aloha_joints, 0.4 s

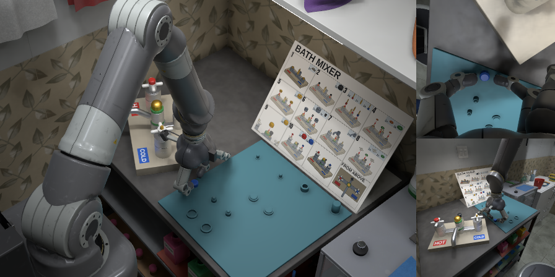R joints -23 48 -2 111 -2 25 -6, 522 176 20, 0 0 -100, 96 29 0, 31, tips 0 -28 158, 30 124 157, 0 26 160, -30 123 158. Torso joints 880. Base. Camera -219 -719 1343, 47 53 -71, 75 -66 0
[-0.396, 0.830, -0.039, 1.933, -0.029, 0.439, -0.112, 0.20, 0.000, -0.028, 0.158, 0.030, 0.124, 0.157, 0.000, 0.026, 0.160, -0.030, 0.123, 0.158, 0.880, 0.000, 0.000, 0.000]

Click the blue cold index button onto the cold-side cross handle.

[-0.396, 0.835, -0.038, 1.931, -0.029, 0.438, -0.112, 0.15, 0.000, -0.024, 0.158, 0.030, 0.124, 0.157, 0.000, 0.022, 0.160, -0.030, 0.124, 0.156, 0.880, 0.000, 0.000, 0.000]
